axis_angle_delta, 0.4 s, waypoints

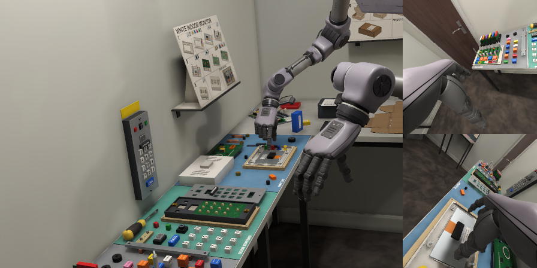R 277 -396 74, 4 -1 -100, 72 70 2, 64, tips 15 -9 124, 25 97 126, 5 43 74, -11 40 66, -27 37 59. L 593 425 283, 0 0 -100, -100 0 0, 96, tips 15 12 123, 26 -105 124, 5 -106 125, -16 -106 122, -40 -102 103. Base. Camera 1113 1197 706, -31 -90 -30, -93 36 -11

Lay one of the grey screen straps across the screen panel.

right position: -0.8 -2.5 -0.3; rotation: 0.04 -0.01 -1.00 12.9; gripper: 4.1; thumb: 0.0 1.7 0.1; index: -0.2 -1.4 0.0; middle: 0.0 0.0 0.0; ring: 0.0 0.0 0.0; little: 0.0 0.0 0.0
left position: 0.0 0.0 0.0
base: 0.0 0.0 0.0
